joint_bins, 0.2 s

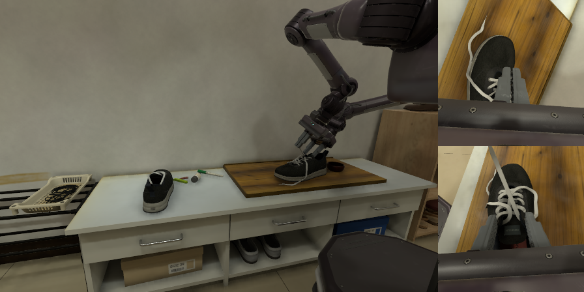R joints 59 26 -85 68 -49 24 -154, 492 33 532, -15 76 -64, 98 19 0, 40. L joints 103 5 -131 106 -76 -13 124, 440 139 591, 31 41 -86, 84 31 45, 1. Torso joints 472. Base. Camera -331 704 808, 94 -25 -25, -25 -97 2

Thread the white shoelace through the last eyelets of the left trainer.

128 128 128 128 128 128 128 93 139 108 109 146 125 111 135 1 128 128 128 128
